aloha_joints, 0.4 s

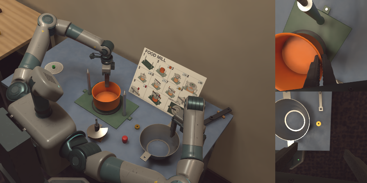R joints 151 72 -128 112 114 -104 37, 445 -468 294, 0 0 -100, 0 -100 0, 128. L joints 112 38 -118 106 -71 71 15, 570 189 98, -8 -6 -100, 71 70 -10, 8. Torso joints 619. Base. Camera -331 -862 1498, 51 46 -73, 70 -72 4
[1.953, 0.656, -2.056, 1.854, -1.240, 1.239, 0.266, 0.06, 2.638, 1.254, -2.227, 1.955, 1.983, -1.807, 0.646, 1.00, 0.619, 0.000, 0.000, 0.000]

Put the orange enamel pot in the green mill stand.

[1.944, 0.662, -2.052, 1.842, -1.230, 1.235, 0.258, 0.00, 2.638, 1.254, -2.227, 1.955, 1.983, -1.807, 0.646, 1.00, 0.619, 0.000, 0.000, 0.000]
